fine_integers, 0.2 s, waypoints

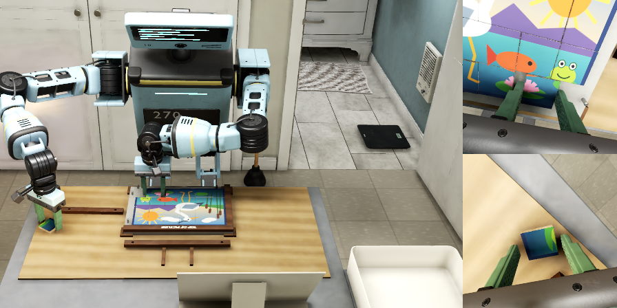R 511 -388 29, 0 0 -100, -57 -82 0, 63. L 364 -86 36, -1 0 -100, 0 -100 0, 47. Base. Camera 1920 44 1173, -84 6 -54, 5 100 4
51139,-38807,2882,29982,-9334,-27,6284,36412,-8600,3609,-31384,-19,190,4683,0,0,0

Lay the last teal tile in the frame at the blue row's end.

51137,-38807,2482,29987,-9343,-14,4284,36510,-8599,3509,-31390,-15,168,6183,1,-6,0
